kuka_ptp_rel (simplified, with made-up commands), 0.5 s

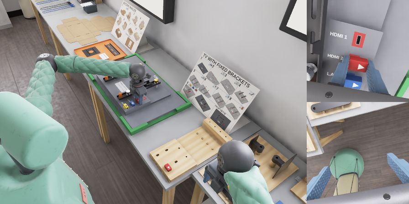R joints 103 68 -79 134 -71 103 -112, 519 -293 290, 0 0 -100, 0 -100 0, 110. L joints 72 74 -74 120 84 -91 46, 630 428 67, 0 1 -100, 1 -100 -1, 33. Torso joints 580. Camera 161 -462 1019, 39 61 -69, 84 -54 0

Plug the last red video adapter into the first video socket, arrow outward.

L: PTP_REL {A1 0.87, A2 -0.06, A3 0.82, A4 0.16, A5 1.03, A6 -1.35, A7 0.17}
L: GRIP(43.8)
